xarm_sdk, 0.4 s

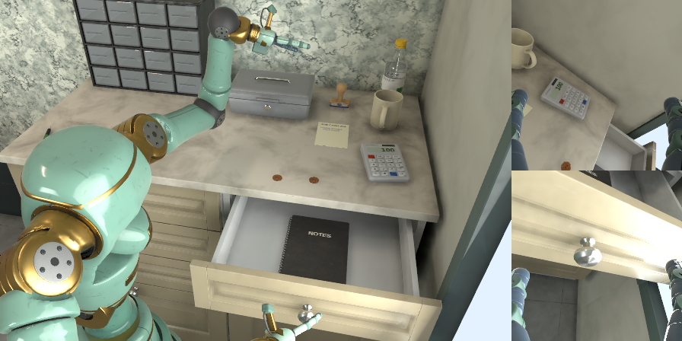R 403 -18 859, 25 87 -43, 87 0 50, 83, tips 0 -50 96, 0 49 97. L 337 423 1205, 93 22 -31, 34 -84 42, 83, tips 0 50 96, 0 -49 97. Camera 431 -496 1562, -16 78 -60, 98 21 0
right.set_servo_cartesian([403.4, -18.1, 859.3, 130.8, -48.6, 130.8])
right.set_gripper_position(850)
right.move_thumb(0.0, -49.7, 96.0)
right.move_index(0.0, 49.3, 96.9)
left.set_servo_cartesian([337.0, 423.0, 1204.7, 126.0, -58.4, 71.5])
left.set_gripper_position(850)
left.move_thumb(0.0, 49.7, 96.4)
left.move_index(0.0, -49.3, 96.7)

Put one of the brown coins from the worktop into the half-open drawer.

right.set_servo_cartesian([403.4, -17.8, 884.5, 130.9, -48.6, 130.7])
right.move_thumb(0.0, -49.6, 96.1)
right.move_index(0.0, 48.9, 97.0)
left.set_servo_cartesian([337.0, 423.0, 1204.3, 126.0, -58.4, 71.6])
